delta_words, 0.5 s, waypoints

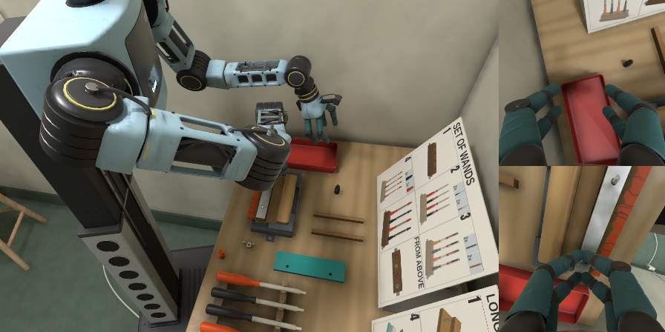R 12 765 688, 0 100 0, -100 0 -9, 0, tips 19 -5 131, 19 7 131, -19 5 131, -19 -7 131. L 184 706 797, 40 91 -9, -46 11 -88, 62, tips 19 39 131, 19 -39 131, -19 -39 131, -19 40 131. Base. Camera 837, -5 73 68, 100 7 0

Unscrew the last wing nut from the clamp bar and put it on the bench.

R left 5 up 16 near 4 cw 71 open 16t499489500i500509500m500511500r500491500 L right 0 open 1t500500499i500500500m500500500r500500499 B500500500
